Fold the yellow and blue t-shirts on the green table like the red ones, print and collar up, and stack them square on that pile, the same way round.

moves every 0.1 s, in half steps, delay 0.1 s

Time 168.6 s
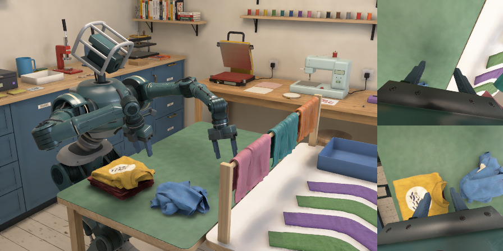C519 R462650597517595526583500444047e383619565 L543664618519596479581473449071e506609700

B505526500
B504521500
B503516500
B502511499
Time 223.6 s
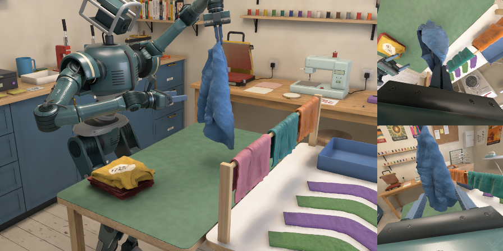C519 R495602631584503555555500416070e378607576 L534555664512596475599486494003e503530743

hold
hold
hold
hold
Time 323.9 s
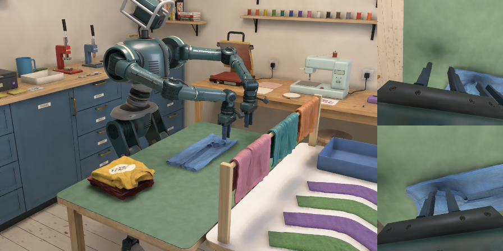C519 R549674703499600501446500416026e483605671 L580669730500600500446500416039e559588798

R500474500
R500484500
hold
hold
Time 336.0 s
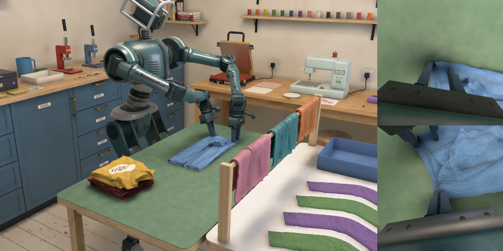C519 R536687739527595483446500416004e487612685 L562688723497600495446494416038e557598792

hold
L500504500500500500490
L500504500500500500490
L500504500500500500490
L502504502500500500490
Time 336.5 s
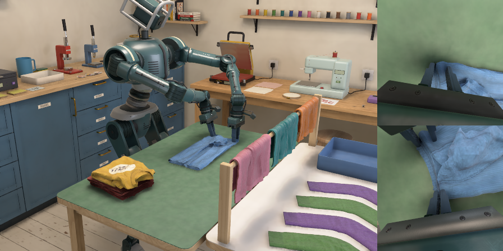C519 R536687739527595484446501416004e487612685 L562687722497600495446494416026e557598792

L502504502500500500490
L502506502500500500490
L502506502502500500492
L502506502502500500494
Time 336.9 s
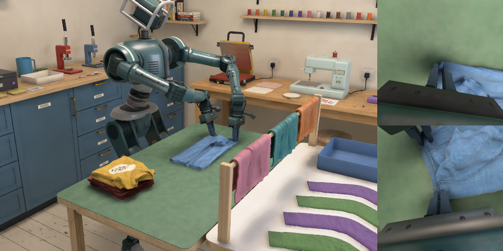C519 R536687739527595484446501416004e487612685 L562687722497600494446493416010e557598792

L502506502502500500495
hold
hold
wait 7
R498488498 L500492502
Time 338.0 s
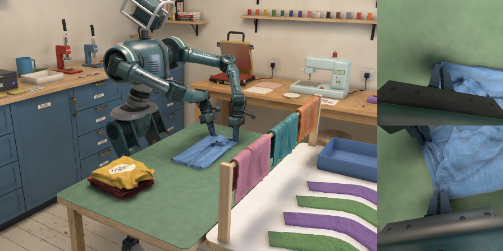C519 R536687739527595484446501416004e487612685 L562687722496600495446494416006e557598792

R498474498 L500478500502500498500
R498460498 L498462498
R497452497 L497454495502500498490
R495446493 L496448491502500498500e503466497
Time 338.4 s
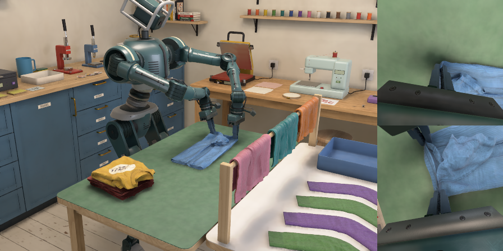C519 R535678739526595484446500416004e488608682 L562679722498600496446495416005e558594793

R494446488 L494448488505500497500e501464488
R491444484502500498500 L493446486505500495500e500464484
R488444479 L490446481507500495500
R485448476505500497500 L488448479507500495500
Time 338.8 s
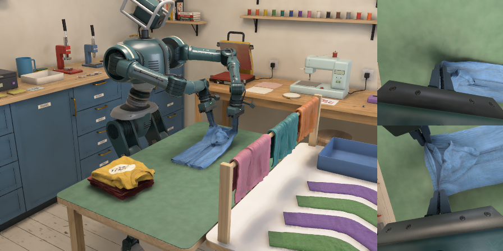C519 R534668736527595485446502416004e487602677 L561669719500600500446500416005e558587790

R485450474505498497500 L489450477507500495500
R485456474505498495500 L489454477508502494500
R487460477508498494500 L487458477508500492500
R486468478508498494500 L486464478508500492500
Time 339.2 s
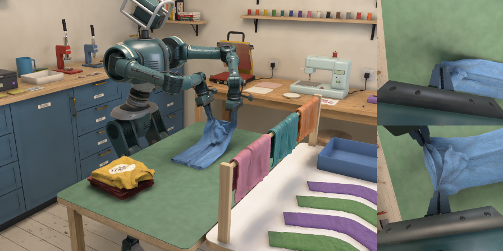C519 R531658730531595489447508415004e483597668 L558660714505600505446507416005e557582784

R486470478506498493500 L488468479506500491500
R488478481505500495500 L490474481506500493500
R491484484505500497500 L491482486505500495500
R496490491 L494490490
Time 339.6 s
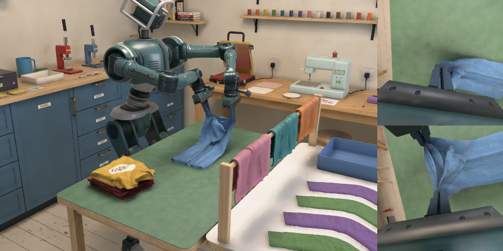C519 R528653726535594494448513415004e479595661 L556654710510599510447514416005e555579778

R498496498
hold
hold
hold
hold
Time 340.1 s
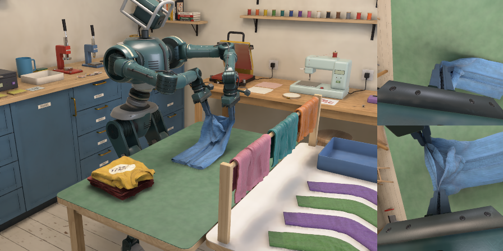C519 R528652726535594494448513415004e478595661 L556653710510599510447514417005e554578777

B500498500
B500495500
B500490500
L500500498500500498500 B500484500
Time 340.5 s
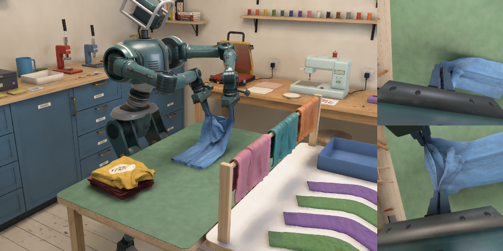C519 R527653724534594494448513415004e477595659 L554654708510599510447514416005e553578776

B501479500
B501475500
B501472500
B500469500
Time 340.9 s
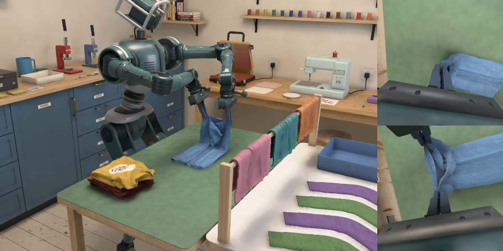C519 R522653716534594494448513415004e472595650 L549654700511599510447514416005e548578767

B500465500
B501463500
B501463500
B501462500
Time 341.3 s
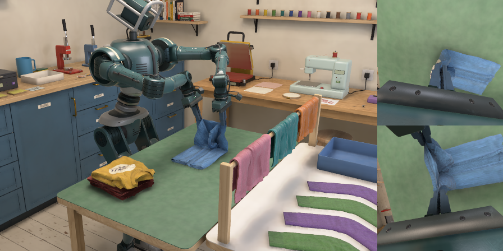C519 R513653701534594494448513415004e464595638 L540654685511599510447514416005e540578754

L500500502 B501461500
B501463500
B500464499
B500466499
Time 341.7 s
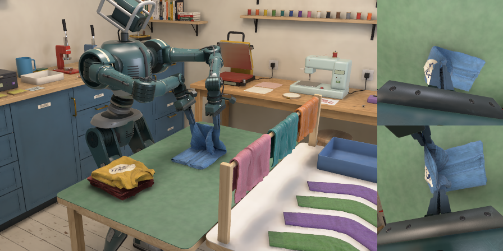C519 R504653688535594494448513416004e455595624 L532654672511599510447514417005e531578741

B501469500
B501473500
L502500500 B501476500
B500480500
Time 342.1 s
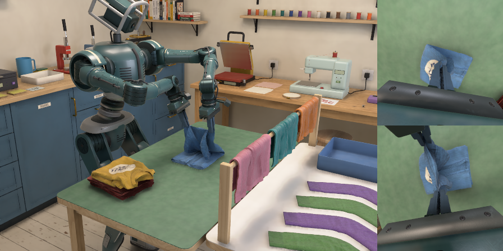C519 R499653679535594494448513416004e449595614 L526654663511599510447514417005e525578730

B500485500
B500490500
hold
hold
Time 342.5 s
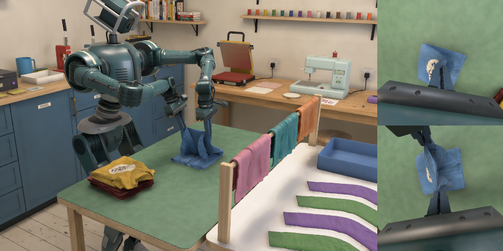C519 R496653675535594494448513416004e446595610 L524653659511599510447514417005e522578726

hold
hold
hold
hold
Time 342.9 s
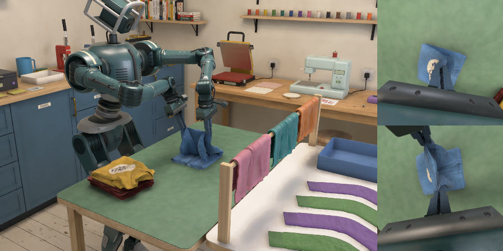C519 R496653675535594494448513416004e446595610 L524653660511599510447514417005e523578727

hold
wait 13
R509498498 L509498498
R518496494 L518496494
R522496493500500498500 L522496493
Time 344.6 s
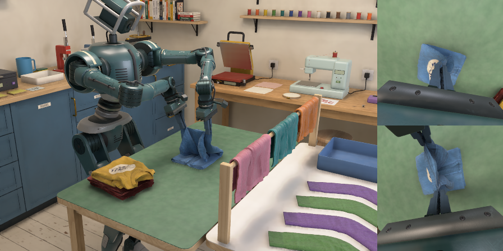C519 R497652675535594494448513416004e447595610 L525653659511599510447514417005e522578726

R522496493498500498500 L522496493
R520496492498500498500 L520494492
R520496492498500498500 L520494492
R516498493 L516496493
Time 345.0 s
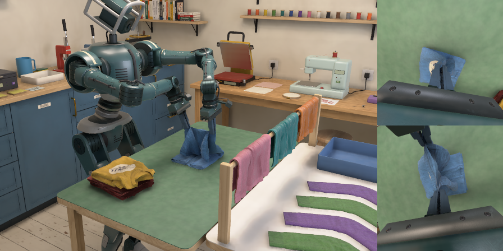C519 R502652674536593493448513415004e447594611 L529652658510599510447514417005e522579725

R512500494498500498500 L512498494
R505502497499500494500 L505498497
R498506500502500492500 L498498500502500498500
R488514499502500492500 L489500502
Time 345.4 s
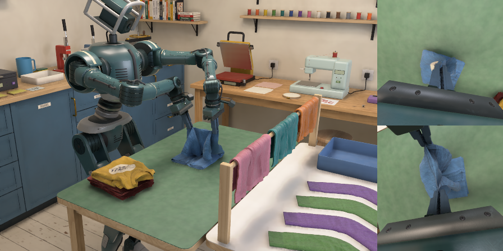C519 R504652673539592493449515415004e446595610 L531652657511599510447515417005e522579724

R482522500502498490500 L483500504502500498500
R477528501502498490500 L479500510503500497500
R473528502502500490500 L475500511505500497500
R469528503502500490500 L468500513
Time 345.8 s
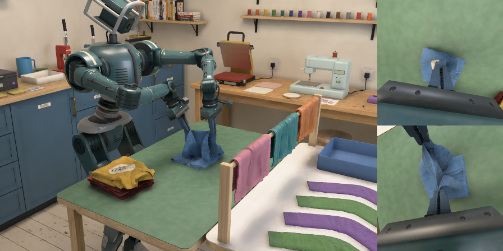C519 R500656673545589494451519415004e443599607 L527652658513598512447517417005e522578724

R462526504504498491500 L463502518504500499500e500490500
R460526505506498493500 L461502520505500497500e500486502
R462524506506498493500 L463504518505500497500
R475522502506498493500 L475504511505500495500
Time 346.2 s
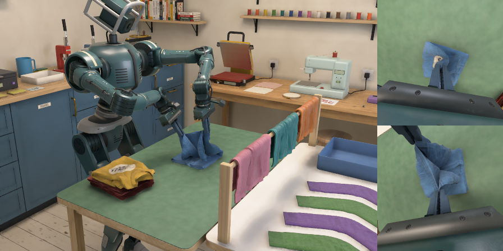C519 R491662674551586498453526416004e438604604 L519652662515598515448521417005e522576725

R486520497505498495500 L487510503507500495500
R495518493507500497500 L498518491508502494500
R500514492506498499500 L504528482506500491500
R505512489504498499500 L505532479506500491500
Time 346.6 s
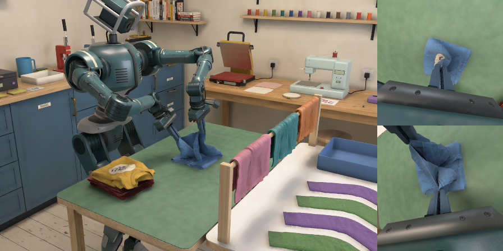C519 R490666673553585502454531416004e434607602 L518655662518596519448526419005e520578720

R505510489504498499500e486498489 L505532477506500491500
R507510489507498497500e484500488 L507528479504502491500
R507510489509498498500e481500485 L506526481504502491500
R507512487508498500500e482502488 L508524481504500491500
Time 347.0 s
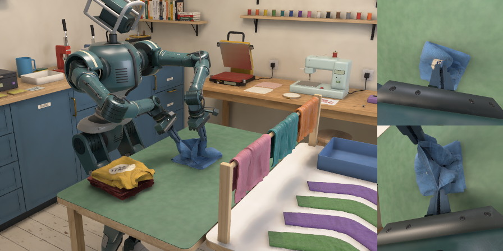C519 R491668671554584506456535417004e430607599 L519661657524594523450533420005e516582713

R509510488506498499500e484500488 L508522481504500493500
R509508488507498497500e486498491 L508522483504502493500
R509506488e486500491 L507518485504502493500
R509506488504498499500e487502493 L507516487503500495500
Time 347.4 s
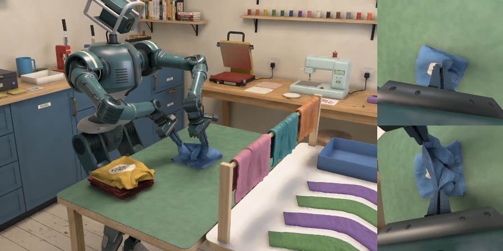C519 R493670668555583511458539418004e427607597 L520666653530592526451538421005e512586707

R509506490504498499500e489500493 L507514489503500495500
L504508493
hold
hold
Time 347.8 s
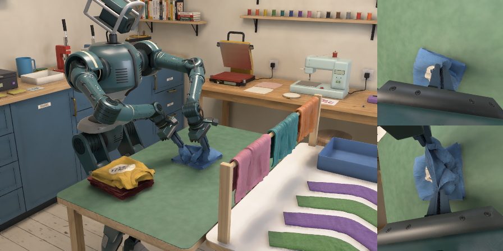C519 R494671666555582513459541419004e426607596 L521668651532591527453541422005e510588705

hold
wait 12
R497500495502500498500 L497502495502500498500
R492500492505500497500 L492504490503500495500
R488502489507500497500 L487506487506500493500
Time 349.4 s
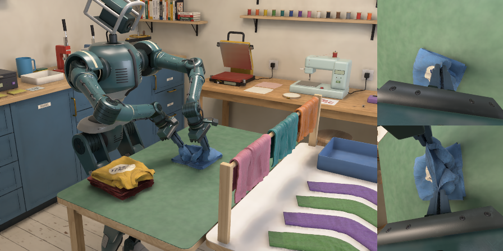C519 R494671666556582514459542419004e424607595 L521669651533590528453541422005e508588703

R487504487507498495500 L487506485506500491500
R487504485507498495500 L487508483507500489500
R485506484508498494500 L486510482505502489500
R485508486508498494500 L484512482507502489500
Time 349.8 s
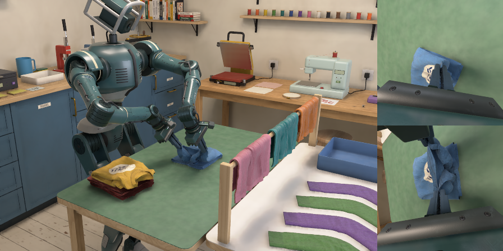C519 R490672662559579519461548421004e417608592 L518671647540586532456548424005e502591697

R487510487508498494500 L487514485507500487500
R489510487508498494500 L487516485507500487500
R489512487508498492500 L489516485507500489500e461532481
R490514490508498492500 L491518488507502489500e463538483
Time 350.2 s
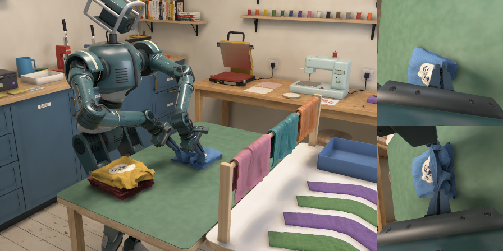C519 R488674660562575524465554423004e409610589 L515673644546581536460555427005e494597692

R492516490508498494500 L492518490507502489500e462536485
R494514492505498495500 L494516492504500491500e466530488
R495512495505498497500 L495512495504500493500e473526494
R497506497 L497508497
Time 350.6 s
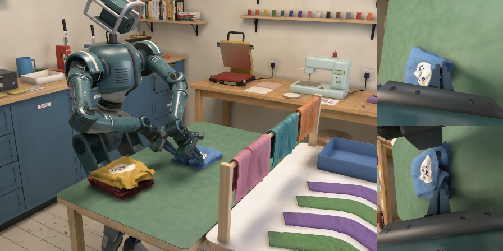C519 R486677658565571528468559426004e404612589 L514677642551577539463560429005e487604689

hold
hold
R500500500
L502500500
R503502505e497514505 L503502503
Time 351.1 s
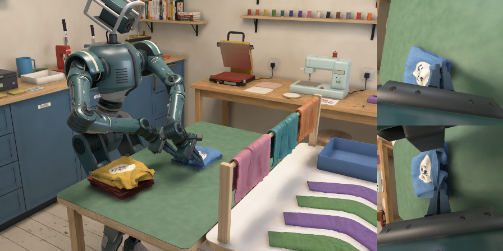C519 R486677658565570529468560426004e403612589 L513677642552576539464561429005e486605689

R506504510e498520508 L506502508502500502500
R508504512e502522511 L508504510
R509502514 L511504513502498502500
R509504516 L511504515
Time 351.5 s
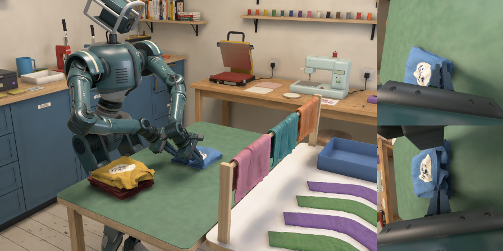C519 R488678660565570529468560426004e404616591 L515678644551576540463561430005e489604690

R511504517 L511502517
R511502515 L511502517502500500500
R509502514502500500500 L511502515502500502500
R506502512 L509502512
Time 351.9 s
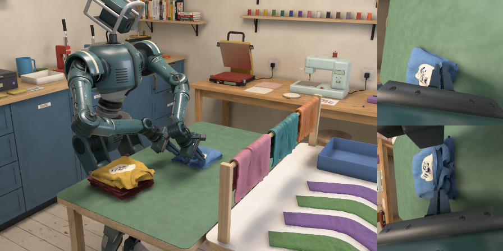C519 R490678663565570529468560426004e407619592 L517679647550576540463561430005e493604693

R504500509502498502500 L508500510
R503500505 L505500507
R502500502
hold
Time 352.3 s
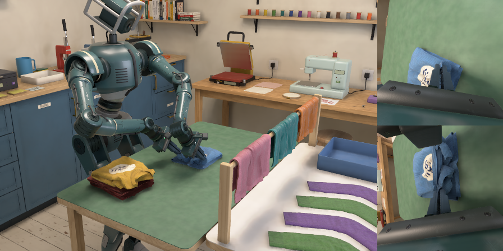C519 R490678665564571530468560426004e408619593 L518679649550577540463561430005e495603694

hold
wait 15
R497500495 L497500495
R492500488498500500500 L492500488498500502500
R489500483498502502500 L489500483
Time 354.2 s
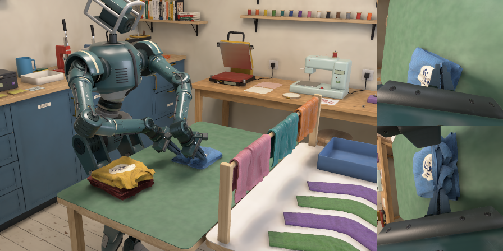C519 R490678664564571530468560426004e407618592 L517679647549577540462560430005e494604693

R488500481 L490500481496500501500
R488498481498500502500 L486500480
R486498480498500502500e488484489 L486498480496502501500
R488500481498500502500 L489500483496502501500
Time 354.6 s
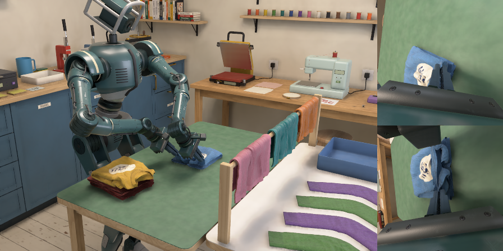C519 R487678659563572528467558425004e404616590 L514678643549579537461558428005e491604691

R491500486 L493500486
R494500492500500502500 L495500493
hold
hold
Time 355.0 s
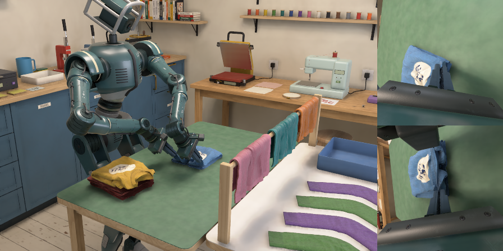C519 R486678658563573528466557425004e403615589 L514678642549579536461557428005e489604690

hold
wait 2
R500500500500500500540 L500500500500500500540
R500500500500500500540
R500500500500500500536
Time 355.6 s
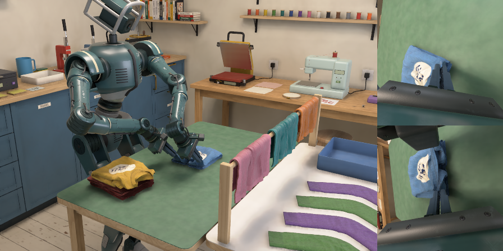C519 R486678658563573528466557425013e403615589 L514678642549579536461557428015e489604690

hold
hold
hold
hold
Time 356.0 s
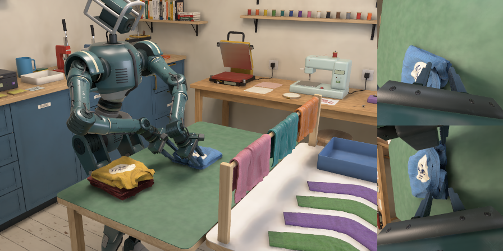C519 R486678658563573528466557425045e403615589 L514678642549579536461557428045e489604690

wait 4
R500500498498500502500 L498502498497500503500
R499502496493502505500 L497502495492500506500
R497504495490502508500 L497504493490500508500
R495504493488502509500 L495506493490502510500
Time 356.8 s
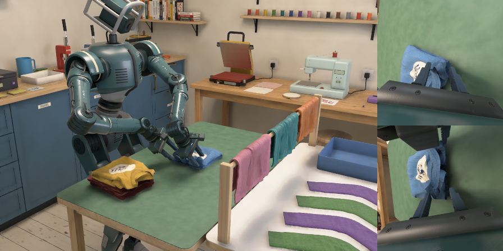C519 R486679657561575525465554424045e404614590 L513679641546582534460553426045e492604692

R494504490487504511500 L494506490489502512500
R494504490487504511500 L492506490487500513500
R492506488485504513500e526490504 L492506488487500513500
R491506486483504513500e528488504 L491506486487502513500
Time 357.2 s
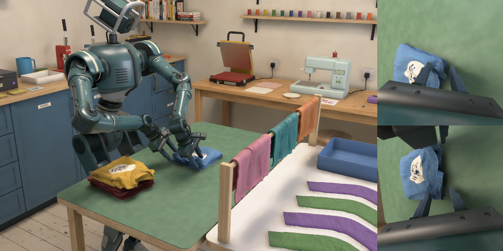C519 R485679655556582516459544420045e409613590 L512680639539588526455543422045e496603695

R491506486485504513500 L489506485487502513500
R489506483485504513500 L487506483485502513500
R488506481485504513500 L486508480485500513500
R485506476485504511500 L483508476485500513500e505496503
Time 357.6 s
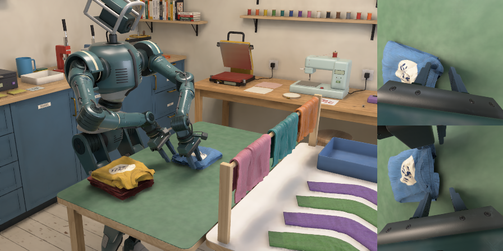C519 R482681652548588505454530417045e413611591 L510681635531594516450530419045e499603697

R483508474485504511500 L481508473485502513500e503500503
R481508475485504513500 L483506474485502513500
R484504478483504513500 L484506478485502513500
R488502481485504513500 L486504480485502513500
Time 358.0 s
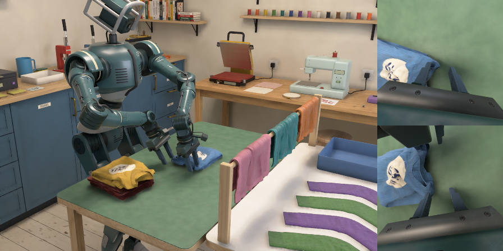C519 R479682646539592491449514415045e415610591 L505683630520598504447514416045e500604698

R491496486487502511500 L489496485489502512500
R492486490490502510500 L492486488491500512500
R493470494494502509500e516476500 L497470493493500511500
R497456495496502509500 L497458495495500511500
